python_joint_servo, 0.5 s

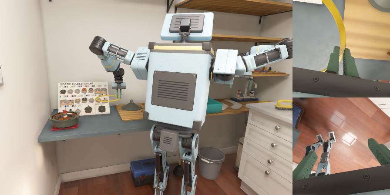R joints -20 116 29 126 108 -77 46, 326 -349 1117, 0 0 -100, 0 -100 0, 110. L joints 54 125 -85 130 90 -51 41, 121 543 973, 0 -1 -100, 57 -82 1, 10. Torso joints 519. Base. Camera -1114 -288 1359, 88 41 -25, 43 -90 3
right.servo_j([-0.347, 2.017, 0.504, 2.203, 1.891, -1.335, 0.806])
right.gripper.move(0.110)
left.servo_j([0.935, 2.186, -1.484, 2.269, 1.565, -0.882, 0.710])
left.gripper.move(0.010)
torso.move(0.519)
base.move(0.000, 0.000, 0.000)

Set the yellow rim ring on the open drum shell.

right.servo_j([-0.349, 2.019, 0.505, 2.203, 1.891, -1.335, 0.807])
left.servo_j([0.995, 2.369, -1.716, 2.071, 1.769, -0.789, 0.481])
left.gripper.move(0.000)
